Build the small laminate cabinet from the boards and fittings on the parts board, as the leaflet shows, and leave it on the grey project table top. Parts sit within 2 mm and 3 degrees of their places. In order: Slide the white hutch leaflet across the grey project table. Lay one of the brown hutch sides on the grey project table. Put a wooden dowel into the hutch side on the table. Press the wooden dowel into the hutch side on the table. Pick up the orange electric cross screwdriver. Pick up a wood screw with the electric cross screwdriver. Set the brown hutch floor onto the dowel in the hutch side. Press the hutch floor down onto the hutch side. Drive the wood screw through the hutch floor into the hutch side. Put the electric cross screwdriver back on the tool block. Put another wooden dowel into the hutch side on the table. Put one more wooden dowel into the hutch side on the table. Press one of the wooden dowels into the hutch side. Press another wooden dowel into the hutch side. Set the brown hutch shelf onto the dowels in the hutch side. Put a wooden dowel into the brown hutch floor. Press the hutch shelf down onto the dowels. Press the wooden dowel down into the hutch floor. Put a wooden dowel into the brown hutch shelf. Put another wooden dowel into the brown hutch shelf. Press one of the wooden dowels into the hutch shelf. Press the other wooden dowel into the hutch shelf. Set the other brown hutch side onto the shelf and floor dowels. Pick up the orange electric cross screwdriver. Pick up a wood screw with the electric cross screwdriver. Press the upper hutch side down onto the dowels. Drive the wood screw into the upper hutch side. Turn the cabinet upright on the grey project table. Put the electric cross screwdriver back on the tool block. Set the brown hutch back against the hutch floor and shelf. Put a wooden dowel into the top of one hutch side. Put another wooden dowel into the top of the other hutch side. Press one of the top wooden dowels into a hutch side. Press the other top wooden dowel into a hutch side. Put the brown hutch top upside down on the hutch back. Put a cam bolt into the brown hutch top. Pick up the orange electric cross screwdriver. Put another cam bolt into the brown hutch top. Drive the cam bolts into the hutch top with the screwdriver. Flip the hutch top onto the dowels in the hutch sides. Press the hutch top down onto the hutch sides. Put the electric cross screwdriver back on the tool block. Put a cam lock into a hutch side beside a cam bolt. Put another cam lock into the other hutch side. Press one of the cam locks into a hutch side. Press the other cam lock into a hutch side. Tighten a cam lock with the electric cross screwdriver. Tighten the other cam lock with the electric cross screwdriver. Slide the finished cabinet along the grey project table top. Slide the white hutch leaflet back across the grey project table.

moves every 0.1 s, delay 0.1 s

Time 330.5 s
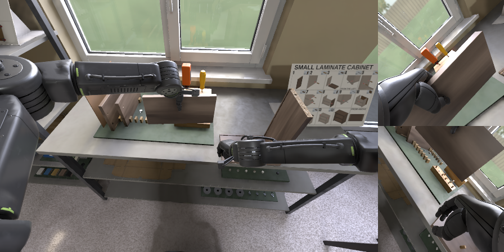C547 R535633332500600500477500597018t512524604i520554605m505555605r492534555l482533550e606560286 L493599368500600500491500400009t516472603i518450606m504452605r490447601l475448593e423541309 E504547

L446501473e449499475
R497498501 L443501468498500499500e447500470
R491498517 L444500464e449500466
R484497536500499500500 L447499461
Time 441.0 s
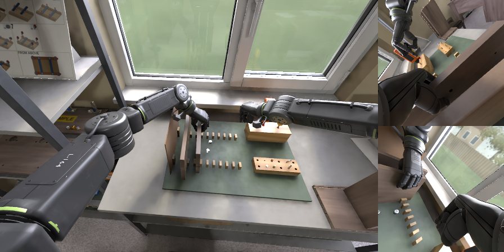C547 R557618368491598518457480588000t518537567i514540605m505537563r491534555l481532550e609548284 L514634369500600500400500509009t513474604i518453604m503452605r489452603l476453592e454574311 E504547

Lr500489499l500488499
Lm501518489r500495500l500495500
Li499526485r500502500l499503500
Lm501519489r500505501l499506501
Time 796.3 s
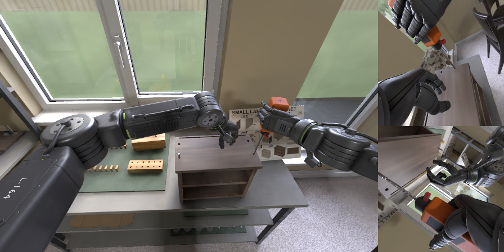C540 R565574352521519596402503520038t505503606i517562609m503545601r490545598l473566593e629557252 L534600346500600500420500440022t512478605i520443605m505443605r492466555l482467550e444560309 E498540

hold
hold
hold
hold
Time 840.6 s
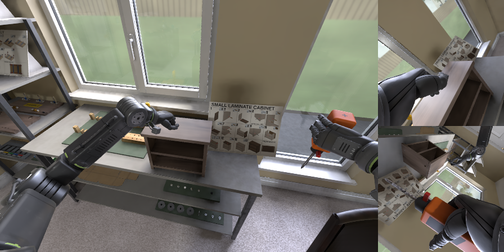C538 R593568332544519588410504544038t505503606i517561609m503545601r490545598l473563593e630557219 L482601372512598516441520422000t535441575i513444608m504456584r490455587l477446584e411590300 E512538

Lt488515496l505510476
Lt494505498i501503499m500501495l503500491
Lr500500498l501500496
B504506500
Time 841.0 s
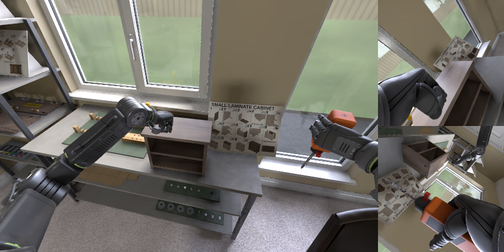C538 R593568332544519588410504544038t505503606i517561609m503545601r490545598l473563593e630557219 L482601372512598516441520422000t519463569i515460605m505463564r492466556l481468552e411590300 E512538

Lt499500499 B511518500
B519531500
B526541500
B530548500
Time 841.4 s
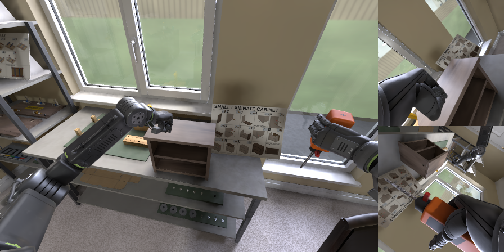C538 R592568333544519588410504544038t505503606i517561609m503545601r490545598l473563593e630557219 L481601373512598516441520422000t518463568i515461604m505463562r492466556l481468550e411590300 E512538

Li499499500 B531550500
B529547500
B525540500
L503497495i500499500 B518529500
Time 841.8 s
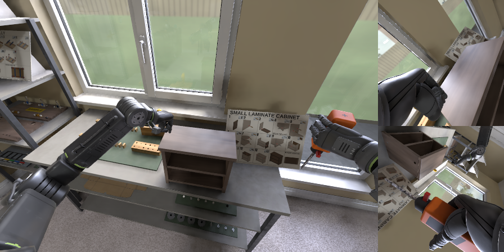C539 R593568332544519588410504544038t505503606i517561609m503545601r490545598l473563593e633556216 L483602372512598516441520422000t518463568i515462604m505463562r492466556l481468550e414590297 E512538

B509516500
Li500499500
Li500499500
hold
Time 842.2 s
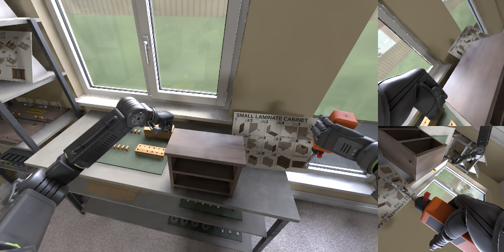C539 R593568331544519588410504544038t505503606i517561609m503545601r490545598l473563593e631556217 L483601371512598516441520422000t518463568i515463604m505463562r492466556l481468550e412590299 E512538

Li500499500
hold
hold
Li500499500
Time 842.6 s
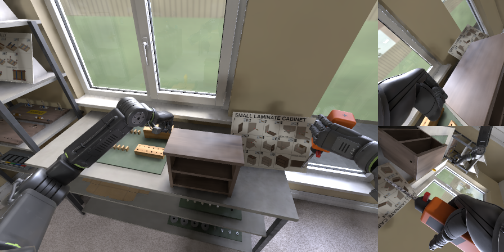C538 R593568332544519588410504544038t505503606i517561609m503545601r490545598l473563593e630557219 L482602372512598516441520422000t518463568i515463603m505463562r492466556l481468550e412590300 E512538

hold
hold
hold
hold
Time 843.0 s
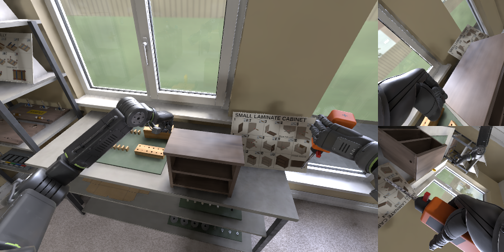C538 R593568332544519588410504544038t505503606i517561609m503545601r490545598l473563593e630557219 L482601372512598516441520422000t518463568i515463603m505463562r492466556l481468550e411590300 E512538

hold
L499501501
L502508510
L504517521
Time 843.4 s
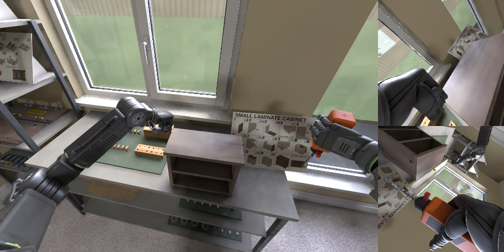C538 R593568332544519588410504544038t505503606i517561609m503545601r490545598l473563593e630557219 L482602372512598516441520422000t518463568i515463603m505463562r492466556l481468550e412590300 E512538

L506522528
L505522527
L504517521
L503512514
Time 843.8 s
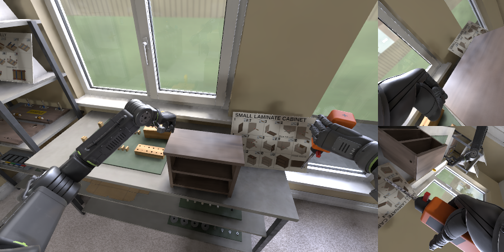C538 R593568332544519588410504544038t505503606i517561609m503545601r490545598l473563593e630557219 L484609381512598515441520422000t518464568i515463603m505463562r492466556l481468550e417592302 E512538

L501506508
L500502504
hold
L499500500
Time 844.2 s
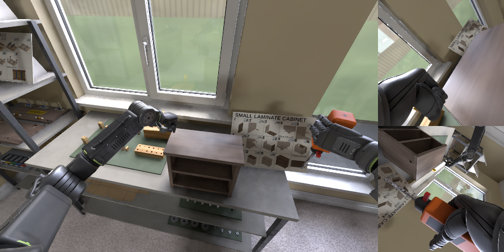C538 R593568332544519588410504544038t505503606i517561609m503545601r490545598l473563593e630557219 L485611384512598516441520422000t518464568i515463603m505463562r492466556l481468550e420592304 E512538

hold
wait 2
L499503498
L500507498
L500511498
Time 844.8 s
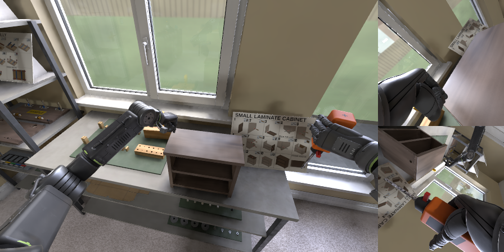C538 R593568332544519588410504544038t505503606i517561609m503545601r490545598l473563593e630557219 L485612384512598516441520422000t518464568i515463603m505463562r492466556l481468550e420592304 E512538

L500512499
L499512499
L499511499
L499511498
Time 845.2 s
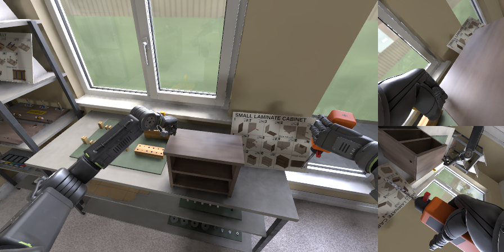C538 R593568332544519588410504544038t505503606i517561609m503545601r490545598l473563593e630557219 L485616384512598516441520422000t518464568i515463603m505463562r492466556l481468550e420594303 E512538

L499512498
L499515499
L500517499i499499501
L500520499i499498501
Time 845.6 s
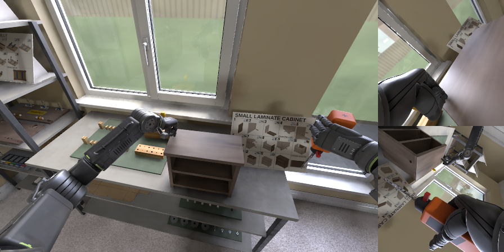C538 R593568332544519588410504544038t505503606i517561609m503545601r490545598l473563593e630557220 L485617385513598517441521422000t518464568i515463603m505463562r492466556l481468550e420595303 E512538

L499522499i499497501
L499522499i499495502
Li499496501
L500521500i499496501
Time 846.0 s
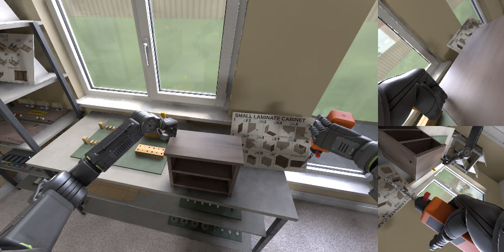C538 R593568333544518588410504544038t505503606i517561609m503545601r490545598l473563593e631557221 L485618386513597518441523422000t518463567i515461604m505463562r492466556l481468550e421596304 E512538

Li499495501
Li499495502
Li498493502
hold
Li499494502
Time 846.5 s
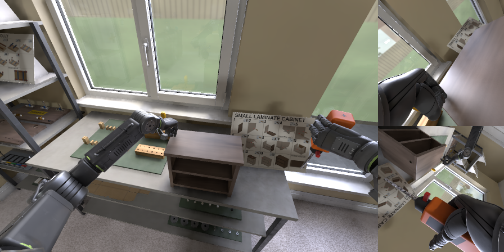C538 R593568333544518588410504544038t505503606i517561609m503545601r490545598l473563593e631557221 L485618386514597518441523422000t518463567i515460604m505463562r492466556l481468550e420596304 E512538

Li498492502
Li499496502
L500510501i498493502
L500489501i498492502
L512478499498502501500i499494502
L532476496499505500500i498493502
L550482489500508500500i501505499
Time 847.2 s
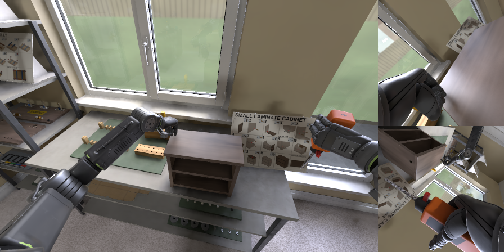C538 R593568332544519588410504544038t505503606i517561609m503545601r490545598l473563593e631557219 L486616385512598516441520422000t518463567i514454606m505463562r492466556l481468550e421594303 E512538

L561490484501509500500
L566495484501510500500
L567499486500510500500i500503499
L567500488500510500500
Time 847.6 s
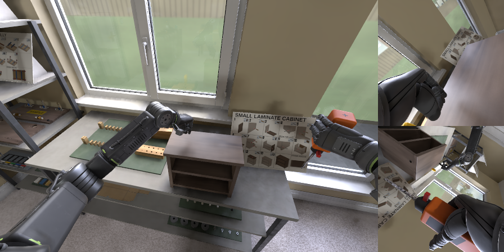C538 R592568332544519588410504544038t505503606i517561609m503545601r490545598l473563593e630556219 L504611381514598515434520428000t518463567i514458605m505463562r492466556l481468550e431594308 E512538

L567500487500510500500
L567499486500510499500
L567498485501510499500
L563499486501510500500
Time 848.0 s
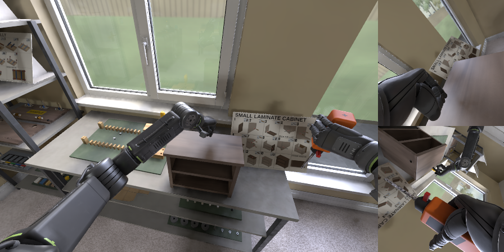C539 R592568332544519588410504544038t505503606i517561609m503545601r490545598l473563593e630556218 L527611377515598513426520436000t518463567i514460605m505463562r492466556l481468550e447592310 E512538

L556499488501509500500
L545499490500507500500
L533499493500505499500
L521499495
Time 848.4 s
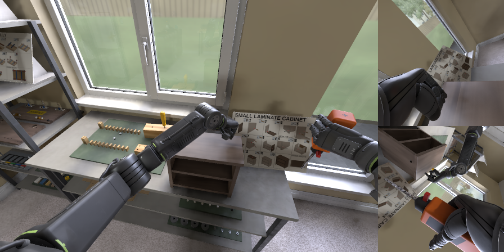C538 R592568332544519588410504544038t505503606i517561609m503545601r490545598l473563593e630557219 L547611373516598511419520445000t518463567i514460605m505463562r492466556l481468550e462589312 E512538

L511499497
hold
L500499498
hold
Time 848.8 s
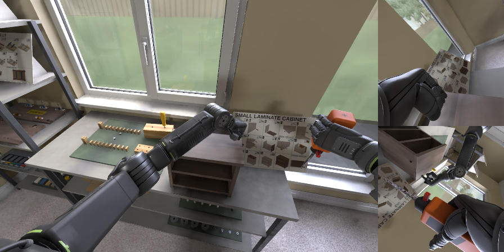C538 R592568332544519588410504544038t505503606i517561609m503545601r490545598l473563593e630557219 L553611372517598511418520446000t518463567i514460605m505463562r492466556l481468550e467588311 E512538

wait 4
L498499499
hold
hold
L497503499500501500500
L496507498
L496510498
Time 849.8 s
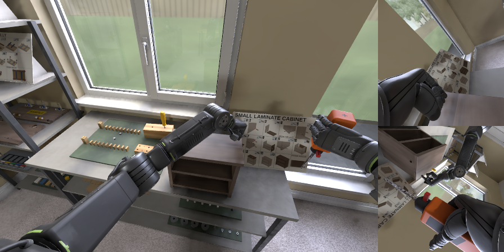C538 R592568332544519588410504544038t505503606i517561609m503545601r490545598l473563593e630557219 L553612372517598511418520447000t518463567i514460605m505463562r492466556l481468550e467588311 E512538

L497510498
L498510499
L498510499
L498511499
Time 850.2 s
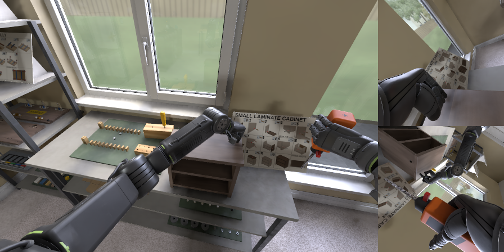C538 R592568332544519588410504544038t505503606i517561609m503545601r490545598l473563593e630557219 L552616372517598511418520447000t518463567i514460605m505463562r492466556l481468550e466589310 E512538

L498511498
L498512498
L498515499e501502499
L499518499
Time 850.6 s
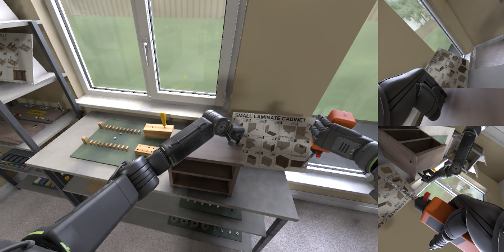C538 R592568332544519588410504544038t505503606i517561609m503545601r490545598l473563593e630557219 L552617372518598511418521447000t518463567i514459605m505463562r492466556l481468550e467591311 E512538

L499520500
L499520500
L499520500499500502500
hold
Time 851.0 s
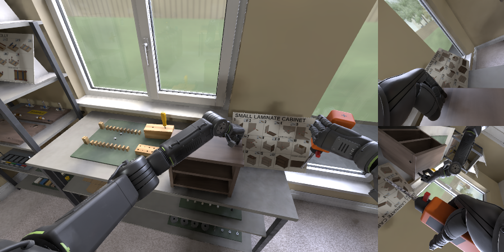C538 R593568333544518588410504544038t505503606i517561609m503545601r490545598l473563593e631557221 L553618373519597512418522448000t518463567i514459605m505463562r492466556l481468550e467591312 E512538

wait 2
L498509500i500501500
L498498500
L499490500
L499483500
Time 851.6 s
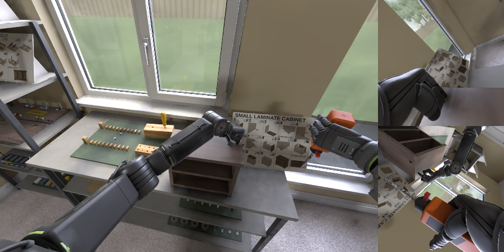C538 R593568333544519588410504544038t505503606i517561609m503545601r490545598l473563593e631557220 L552618373518598511418521447000t518463567i514459605m505463562r492466556l481468550e467590311 E512538

L498479498
L497481496i500499500
L498488497
L499494498
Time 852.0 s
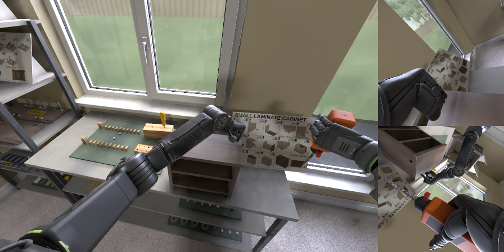C538 R592568332544519588410504544038t505503606i517561609m503545601r490545598l473563593e630556218 L552613372517598511417520447000t518463567i515461604m505463562r492466556l481468550e466588311 E512538

hold
hold
Li500499501
hold
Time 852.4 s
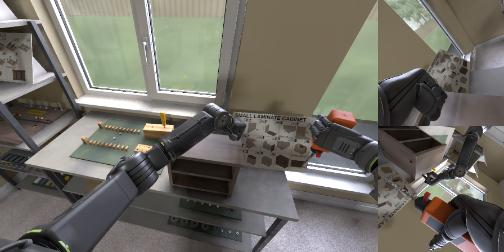C538 R592568332544519588410504544038t505503606i517561609m503545601r490545598l473563593e630556218 L552611372517598511417520447000t518463567i515462604m505463562r492466556l481468550e466588311 E512538

hold
Li499498501
L499493499
L499481499
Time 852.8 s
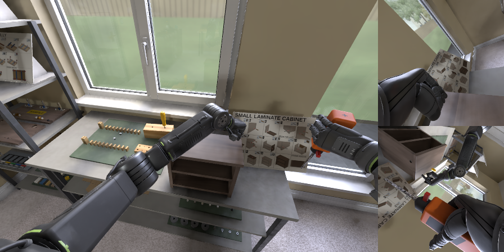C538 R592568332544519588410504544038t505503606i517561609m503545601r490545598l473563593e630557219 L552611372517598511417520447000t518463567i515460604m505463562r492466556l481468550e466588312 E512538

L499472499
L498469499
L498473499
L498479499
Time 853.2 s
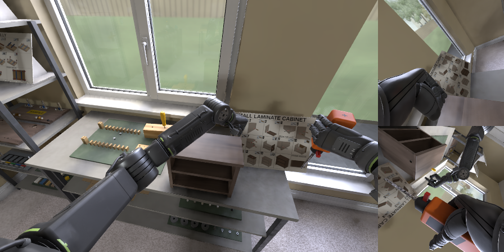C538 R592568332544519588410504544038t505503606i517561609m503545601r490545598l473563593e630557219 L552605372517598511417520447000t518463567i514460604m505463562r492466556l481468550e466585313 E512538

L499486499
hold
L499496499
hold
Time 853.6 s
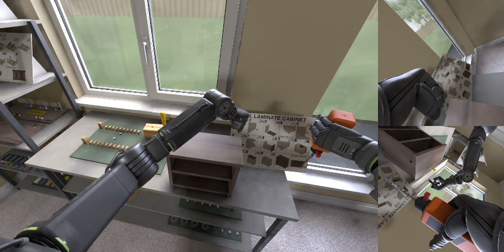C538 R592568332544519588410504544038t505503606i517561609m503545601r490545598l473563593e630557219 L552599372517598511417520447000t518463567i514460604m505463562r492466556l481468550e467582314 E512538

hold
hold
hold
B501503500
B503508500
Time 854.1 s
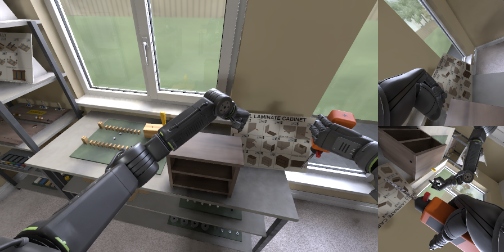C538 R592568332544519588410504544038t505503606i517561609m503545601r490545598l473563593e630557219 L552599372517598511417520447000t518463567i514460604m505463562r492466556l481468550e467582314 E512538

B505514500
B506520500
B508527500
B510532500
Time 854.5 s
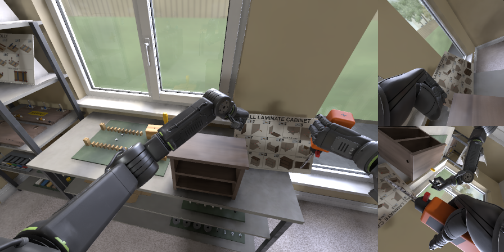C538 R592568332544519588410504544038t505503606i517561609m503545601r490545598l473563593e630557219 L551599372517598511417520447000t518463567i514460604m505463562r492466556l481468550e467582313 E512538

B512537500
B514542500
B515547499
B516552499
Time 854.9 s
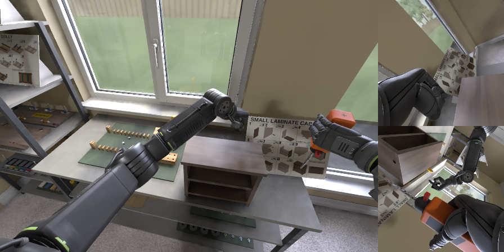C538 R592568332544519588410504544038t505503606i517561609m503545601r490545598l473563593e632557218 L552599372517598511417520447000t518463567i514460604m505463562r492466556l481468550e468582313 E512538

B518556500
B519560500
B520563500
B521566499
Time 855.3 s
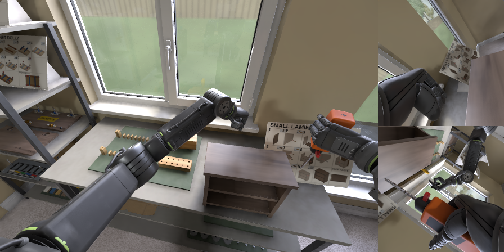C538 R592568332544519588410504544038t505503606i517561609m503545601r490545598l473563593e633557217 L552599372517598511417520447000t518463567i514460604m505463562r492466556l481468550e469582312 E512538

B522568499
B523570500
B523572500
B523573500
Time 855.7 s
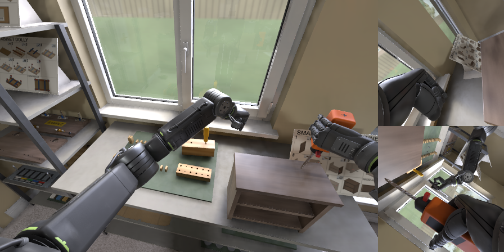C538 R592568332544519588410504544038t505503606i517561609m503545601r490545598l473563593e633557217 L552599372517598511417520447000t518463567i514460604m505463562r492466556l481468550e470582312 E512538

B523573499
B523572500
L499499498 B523572500
B523571500
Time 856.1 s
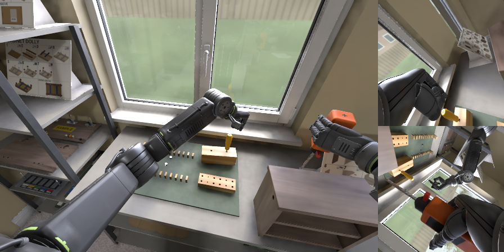C538 R592568332544519588410504544038t505503606i517561609m503545601r490545598l473563593e634557216 L552599372517598511417520447000t518463567i514460604m505463562r492466556l481468550e470582312 E512538

B523570499
B522567499
B521565499
B519562500
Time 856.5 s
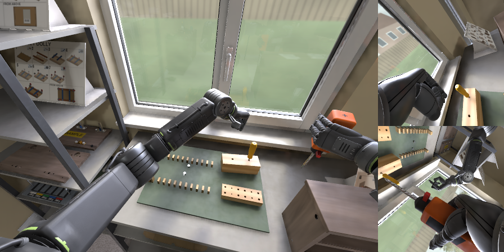C539 R593568332544519588410504544038t505503606i517561609m503545601r490545598l473563593e634556216 L552599372517598511417520447000t518463567i514460604m505463562r492466556l481468550e470582312 E512538

B518558500
B517554500
B516550500
B515545500
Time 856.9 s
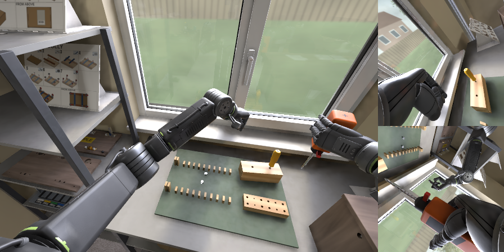C538 R593568332544519588410504544038t505503606i517561609m503545601r490545598l473563593e633556217 L552599372517598511417520447000t518463567i514460604m505463562r492466556l481468550e470582312 E512538

B513540499
B511535499
B509530500
B508524500
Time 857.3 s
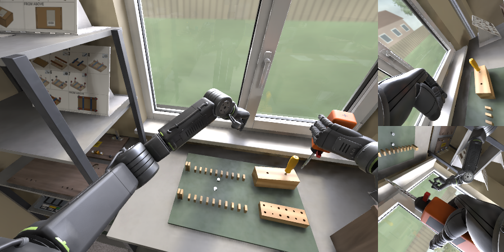C539 R593568332544519588410504544038t505503606i517561609m503545601r490545598l473563593e632556217 L552599371517598511417520447000t518463567i514460604m505463562r492466556l481468550e469582312 E512538

B506518500
B504512500
hold
hold
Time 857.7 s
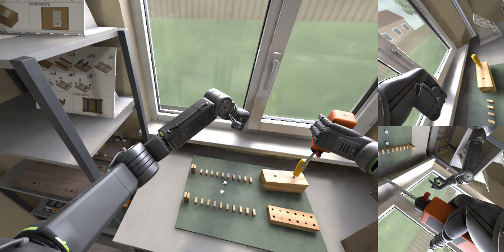C539 R593568332544519588410504544038t505503606i517561609m503545601r490545598l473563593e631556218 L552599371517598511417520447000t518463567i514460604m505463562r492466556l481468550e468582313 E512538

hold
hold
hold
hold
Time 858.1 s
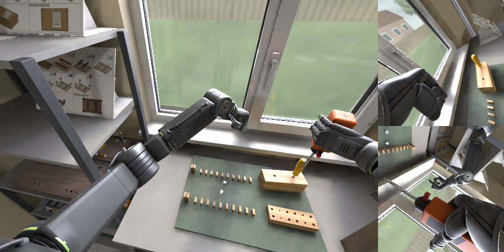C538 R592568332544519588410504544038t505503606i517561609m503545601r490545598l473563593e630557219 L552599372517598511417520447000t518463567i514460604m505463562r492466556l481468550e466582314 E512538

R497499499 L498500499
R499505498e500506501 L499505498e502505500
R499514498e500515501 L499514498e502514500
R499523499e500524502 L499524498e502523500
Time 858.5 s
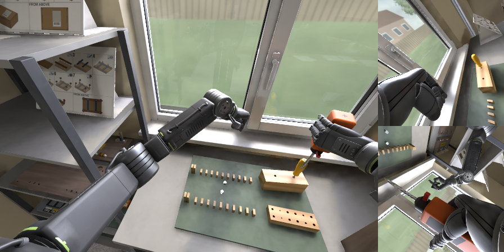C538 R592568332544519588410504544038t505503606i517561609m503545601r490545598l473563593e630556218 L552599372517598511417520447000t518463567i514460604m505463562r492466556l481468550e467582314 E512538

R498530499e500528502 L498531499e501528499
R498530499e500528502 L498530499e502528499
R498527499e500526501 L498527499e502526499
R498523498e500524501 L499523499e502524500
